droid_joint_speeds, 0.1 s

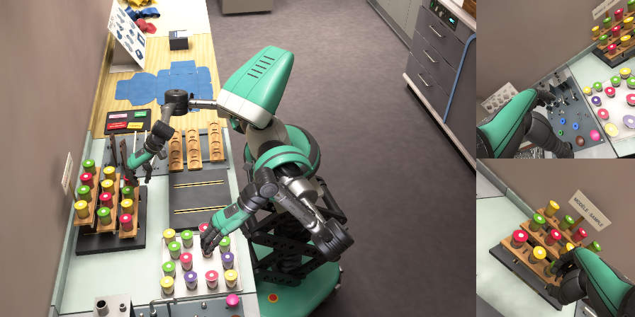R joints 106 26 -74 105 -121 96 -107, 548 -1 149, 0 0 -100, 100 0 0, 20, tips 15 29 124, 21 64 125, 4 64 125, -12 65 122, -28 67 109. L joints -56 77 125 107 99 -105 7, 344 488 312, 0 0 -100, -100 0 0, 96, tips 15 12 123, 21 -106 124, 4 -106 125, -13 -107 122, -28 -104 102. Torso joints 144. Base. Camera 510 1339 1297, -18 -75 -63, -97 25 -2

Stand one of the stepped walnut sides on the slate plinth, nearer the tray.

[0.02, 0.03, 0.02, 0.00, 0.02, 0.01, -0.02, 0.80, 0.000, 0.000, 0.000, 0.000, 0.000, 0.000, 0.000, 0.000, 0.000, 0.000, 0.000, 0.000, 0.000, 0.000, 0.000, 0.00, 0.00, 0.00, 0.00, 0.00, 0.00, 0.00, 0.00, 0.000, 0.000, 0.000, 0.000, 0.000, 0.000, 0.000, 0.000, 0.000, 0.000, 0.000, 0.000, 0.000, 0.000, 0.000, 0.000, 0.000, 0.000, 0.00]
